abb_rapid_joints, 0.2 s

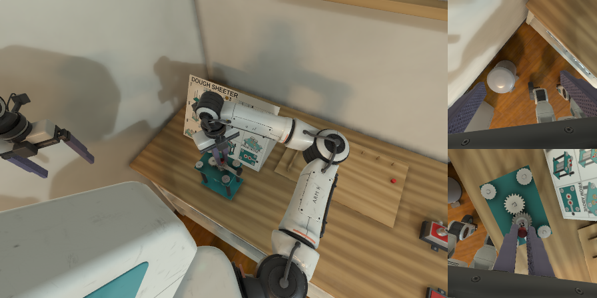R joints 97 48 -78 105 -81 105 48, 438 -227 225, 0 0 -100, 18 -98 0, 15. L joints 131 31 -115 73 123 -99 37, 509 223 348, 0 0 -100, 0 -100 0, 128. Torso joints 389. Base. Camera 44 -180 890, 54 -8 -84, -30 -95 -10
T_ROB_R: MoveAbsJ [96.8,48.5,-78.4,104.8,-81.3,105.1,47.6], vmax, fine, tool0;
T_ROB_R: g_MoveTo 15.1;
T_ROB_L: MoveAbsJ [131.1,30.9,-114.7,72.7,123.2,-99.2,36.7], vmax, fine, tool0;
T_ROB_L: g_MoveTo 128.0;
Set_torso [389.1];
Set_base [0.0,0.0,0.0];

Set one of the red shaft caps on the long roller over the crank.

T_ROB_R: MoveAbsJ [96.1,48.6,-78.5,105.6,-81.6,104.3,48.1], vmax, fine, tool0;
T_ROB_R: g_MoveTo 0.2;
T_ROB_L: MoveAbsJ [131.1,31.0,-114.7,72.7,123.2,-99.2,36.7], vmax, fine, tool0;
Set_base [-0.1,0.0,0.0];
